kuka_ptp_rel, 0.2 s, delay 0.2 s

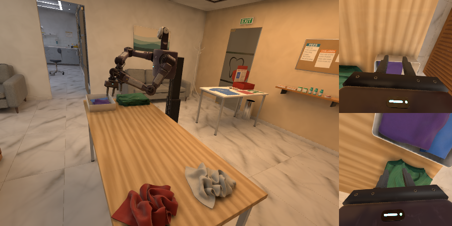R joints 96 22 -109 94 -73 5 125, 477 -76 982, 0 0 -100, 59 -81 -1, 38. L joints 25 1 -20 91 13 -106 110, 573 125 983, 17 4 -98, 96 24 17, 38. Torso joints 823. Base. Camera 601 1641 1423, -36 -86 -36, -93 34 11

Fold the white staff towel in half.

R: PTP_REL {A1 -0.01, A2 -0.06, A3 -0.01, A4 -0.08, A5 -0.01, A6 0.02, A7 -0.01}
L: PTP_REL {A1 0.01, A2 -0.01, A3 0.05, A4 -0.04, A5 -0.01, A6 0.02, A7 -0.04}
L: GRIP(38.5)
SET_base({forward -2.5, left 31.2, turn_left 0.71})
